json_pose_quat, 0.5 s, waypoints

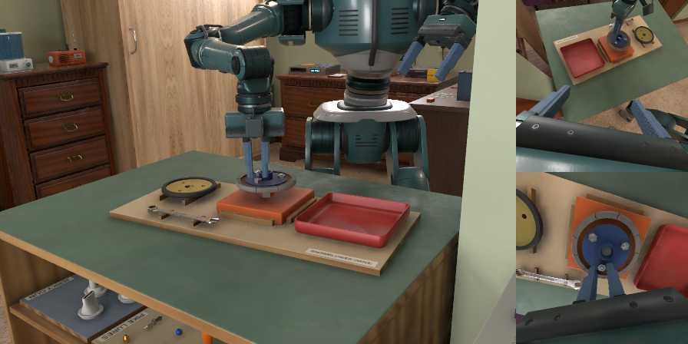R 558 -266 100, 0 1 -100, -6 100 1, 18. L 422 66 270, 28 -53 -80, -89 -45 -1, 110. Base. Camera 1516 -156 396, -95 -11 -30, -10 99 -4
{"right": {"position": [0.558, -0.266, 0.100], "rotation": [0.000, -0.030, 1.000, 0.004], "gripper": 0.018}, "left": {"position": [0.422, 0.066, 0.270], "rotation": [0.162, 0.807, -0.498, 0.273], "gripper": 0.110}, "base": [0.000, 0.000, 0.000]}

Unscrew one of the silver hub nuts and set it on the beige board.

{"right": {"position": [0.558, -0.266, 0.106], "rotation": [-0.002, 0.420, 0.907, 0.004]}}
